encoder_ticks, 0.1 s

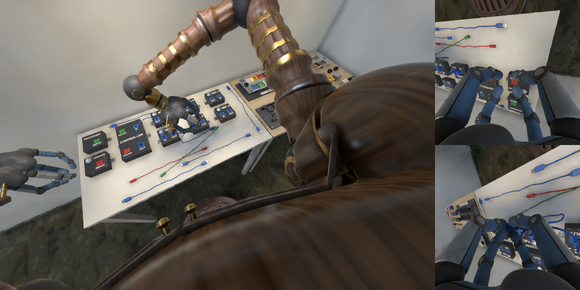R joints 19 103 -112 111 105 -100 60, 511 -128 195, -18 -56 -81, 85 33 -42, 18, tips 0 -17 177, 19 -3 177, -3 20 177, -14 0 176. L joints 87 99 -101 119 111 -66 -21, 513 421 203, 0 -34 -94, -70 67 -25, 36, tips 0 28 179, 28 0 179, 0 -28 179, -28 0 179. Torso joints 333. Base. Camera 94 -26 758, 42 -22 -88, -46 -89 0
2262,3222,771,3312,3241,915,2732,18,0,-17,177,19,-3,177,-3,20,177,-14,0,176,3042,3172,894,3400,3311,1293,1809,36,0,28,179,28,0,179,0,-28,179,-28,0,179,333,0,0,2048

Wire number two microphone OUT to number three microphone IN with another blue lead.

2278,3189,726,3313,3189,931,2727,3,0,-17,177,14,0,175,0,16,175,-14,0,175,3041,3171,893,3399,3310,1294,1808,36,0,28,179,28,0,179,0,-28,179,-28,0,179,334,0,0,2048
